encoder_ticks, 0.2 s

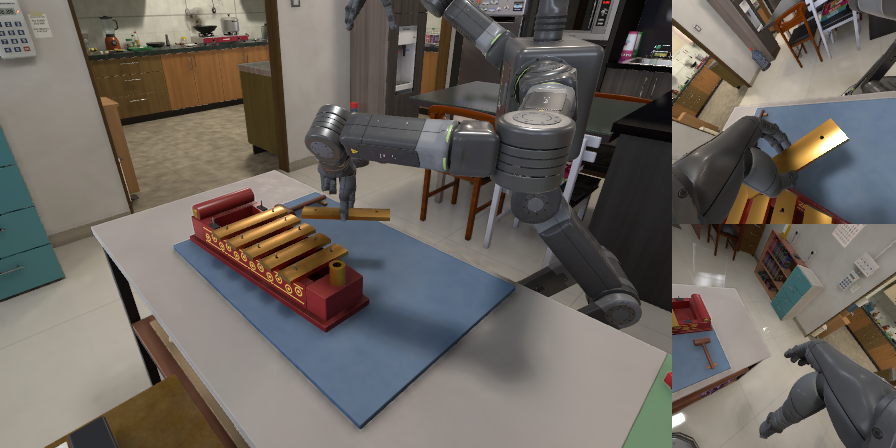R joints 127 20 -75 91 -92 104 -109, 436 -28 477, 0 0 -100, 100 0 0, 96, tips 15 -12 123, 21 106 124, 4 106 125, -13 107 122, -28 104 102. L joints 77 81 -76 93 123 -76 -73, 397 395 147, 0 0 -100, -16 99 0, 33, tips 15 -23 124, 24 -71 126, 7 -71 126, -10 -42 56, -22 -42 51. Torso joints 287. Base. Camera 209 1125 532, 24 -84 -49, -96 -27 -1
3488,2277,1192,3088,997,3228,805,96,15,-12,123,21,106,124,4,106,125,-13,107,122,-28,104,102,2928,2964,1178,3107,3444,1179,1214,33,15,-23,124,24,-71,126,7,-71,126,-10,-42,56,-22,-42,51,287,0,0,2048

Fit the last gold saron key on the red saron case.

3487,2278,1192,3089,997,3227,806,96,15,-12,123,21,106,124,4,106,125,-13,107,122,-28,104,102,2989,2890,1134,3020,3418,1226,1311,18,18,-57,112,22,-54,121,5,-52,118,-10,-43,56,-22,-42,51,287,0,0,2048
